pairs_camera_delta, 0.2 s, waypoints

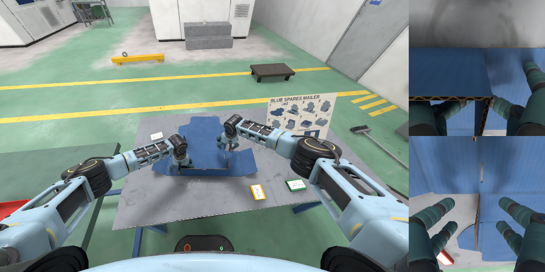R 129 52 791, 0 47 88, -100 -1 0, 55, tips 19 -36 131, 19 36 131, -19 35 131, -19 -36 131. L -117 177 756, -1 64 77, -100 -1 0, 112, tips 19 67 130, 19 -67 131, -19 -6 123, -19 7 124. Base. Head 0 50. Camera 706, 0 -64 -76

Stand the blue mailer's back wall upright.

R: position x=+0 y=+0 z=+3 rotation rx=+0.0 ry=+0.0 rz=+0.0 grip=+1 thumb thumb_x=+0 thumb_y=+0 thumb_z=+0 index index_x=+0 index_y=+0 index_z=+0 middle middle_x=+0 middle_y=+0 middle_z=+0 ring ring_x=+0 ring_y=+0 ring_z=+0 | L: position x=-2 y=+8 z=+10 rotation rx=-0.4 ry=-1.3 rz=+0.9 grip=-9 thumb thumb_x=+0 thumb_y=+0 thumb_z=+0 index index_x=+0 index_y=+5 index_z=+2 middle middle_x=+0 middle_y=+15 middle_z=-8 ring ring_x=+0 ring_y=-16 ring_z=-8 | base forward=+0 left=+0 turn_left=+0.0
